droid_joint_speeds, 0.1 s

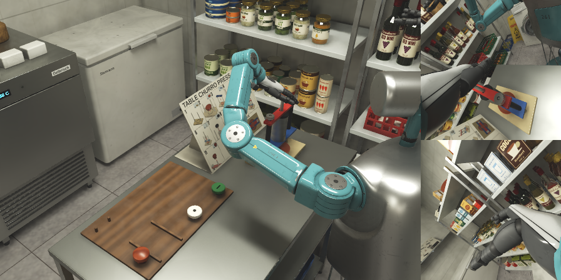R joints 93 43 -7 126 35 -106 120, 499 -316 547, 86 50 3, 50 -86 -2, 96, tips 15 -12 123, 21 106 124, 4 106 125. L joints 106 29 -60 69 111 -98 -47, 553 140 262, 0 1 -100, 10 100 1, 27, tips 61 -101 75, 26 -140 100, 5 -146 109. Torso joints 210. Base. Camera -437 817 991, 74 -33 -59, -41 -91 0

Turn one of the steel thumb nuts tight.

[0.00, 0.00, 0.00, 0.00, 0.00, 0.00, 0.00, 0.00, 0.000, 0.000, 0.000, 0.000, 0.000, 0.000, 0.000, 0.000, 0.000, 0.00, 0.00, 0.00, 0.00, 0.00, 0.00, 0.00, 0.98, -0.075, 0.052, 0.065, 0.011, 0.065, 0.048, -0.002, 0.534, -0.044, 0.000, 0.000, 0.000, 0.00]
